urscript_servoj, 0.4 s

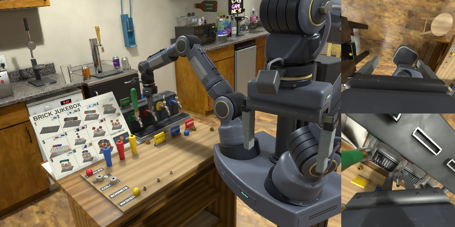R joints 69 30 5 65 -11 68 -34, 255 -706 145, 0 0 -100, -48 -88 0, 28. L joints -18 -5 -21 79 -22 104 17, 331 369 429, 0 0 -100, 42 -91 0, 110. Torso joints 514. Base. Camera 630 677 674, -31 -87 -38, -93 36 -8
servoj([1.2048, 0.5159, 0.0850, 1.1310, -0.1985, 1.1793, -0.5903]) # right
rq_move(191) # right
servoj([-0.3184, -0.0915, -0.3658, 1.3793, -0.3913, 1.8143, 0.2901]) # left
rq_move(0) # left
set_torso([0.514])
set_base([0.000, 0.000, 0.0000])

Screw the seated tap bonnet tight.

servoj([1.0954, 0.5160, -0.0988, 1.1325, -0.0910, 1.1696, 0.2381]) # right
rq_move(208) # right
set_base([0.000, 0.000, -0.0001])
